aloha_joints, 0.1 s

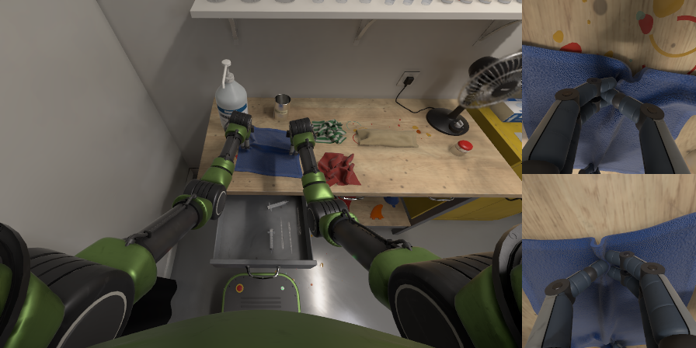R joints -8 30 69 -11 -60 -162, 712 -157 925, 0 0 -100, -99 14 0, 0, tips 0 -10 144, 12 4 146, -12 4 146. L joints -14 39 54 -8 -53 -167, 746 73 928, 0 0 -100, 100 -5 0, 0, tips 0 -3 140, 12 1 144, -12 1 144. Torso joints 703. Base. Head 0 58. Camera 106 0 1694, 53 0 -85, 0 -100 0
[-0.237, 0.677, 0.938, -0.144, -0.927, -2.913, 0.00, 0.000, -0.003, 0.140, 0.012, 0.001, 0.144, -0.012, 0.001, 0.144, -0.131, 0.518, 1.203, -0.201, -1.049, -2.830, 0.00, 0.000, -0.010, 0.144, 0.012, 0.004, 0.146, -0.012, 0.004, 0.146, 0.703, 0.000, 0.000, 0.000, 0.001, 1.013]

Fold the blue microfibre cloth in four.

[-0.238, 0.674, 0.996, -0.139, -0.982, -2.922, 0.00, 0.000, -0.024, 0.125, 0.012, 0.019, 0.133, -0.012, 0.020, 0.132, -0.131, 0.520, 1.253, -0.195, -1.099, -2.841, 0.00, 0.000, 0.020, 0.125, 0.012, -0.021, 0.131, -0.012, -0.020, 0.132, 0.703, 0.000, 0.000, 0.000, 0.000, 1.013]
